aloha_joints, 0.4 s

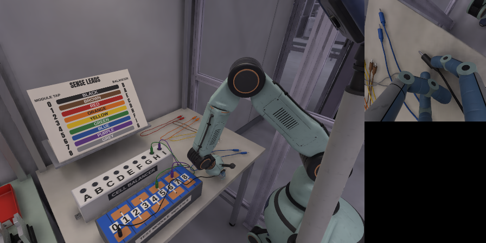R joints -32 38 123 -50 54 -9, 306 45 31, -2 -69 -73, 3 73 -69, 28, tips 0 28 102, 17 9 146, -17 9 147. Torso joints 279. Base. Camera -48 664 742, 60 -59 -54, -68 -73 3
[-0.563, 0.668, 2.149, -0.879, 0.943, -0.163, 0.20, 0.000, 0.028, 0.102, 0.017, 0.009, 0.146, -0.017, 0.009, 0.147, 0.279, 0.000, 0.000, 0.000]

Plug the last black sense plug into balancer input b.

[-0.546, 0.712, 2.152, -0.926, 0.916, -0.113, 0.20, 0.000, 0.028, 0.102, 0.017, 0.009, 0.146, -0.016, 0.009, 0.147, 0.279, 0.000, 0.000, 0.000]
